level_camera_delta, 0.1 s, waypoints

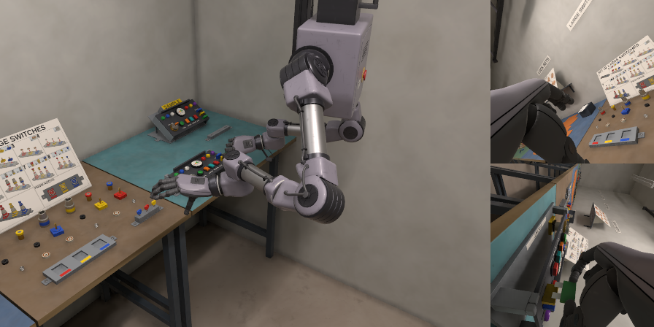R -73 890 1668, -75 42 51, -63 -21 -75, 14, tips 15 26 108, 22 64 110, 5 45 63, -12 43 56, -28 40 51. L -213 754 1100, -64 77 1, 77 64 -1, 96, tips 15 12 123, 26 -105 124, 5 -106 125, -16 -106 122, -40 -102 103. Base. Camera 981, 1 49 87, 100 -1 0

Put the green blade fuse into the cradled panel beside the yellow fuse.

R502507496505500500486t502510496i499487493m500500500r500500500l500500500 L500500500 B500500500
